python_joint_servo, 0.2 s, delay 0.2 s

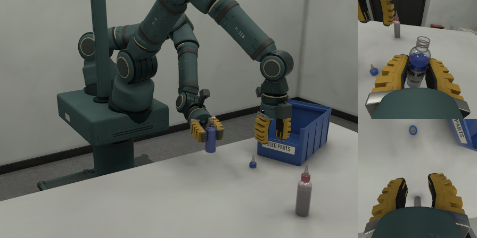R joints 81 18 11 95 -13 49 34, 204 -686 132, 0 0 -100, 99 -15 0, 40. L joints -52 86 32 91 147 36 -22, 116 -527 102, -24 -95 -18, -97 24 0, 29. Torso joints 7. Camera -581 -1469 584, 50 80 -35, 85 -53 -1
right.servo_j([1.421, 0.314, 0.200, 1.650, -0.229, 0.858, 0.599])
right.gripper.move(0.040)
left.servo_j([-0.904, 1.495, 0.553, 1.596, 2.561, 0.627, -0.391])
left.gripper.move(0.029)
torso.move(0.007)

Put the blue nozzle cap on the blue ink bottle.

right.servo_j([1.352, 0.260, 0.197, 1.925, -0.308, 0.658, 0.618])
right.gripper.move(0.038)
left.servo_j([-0.905, 1.496, 0.554, 1.593, 2.560, 0.626, -0.391])
left.gripper.move(0.005)
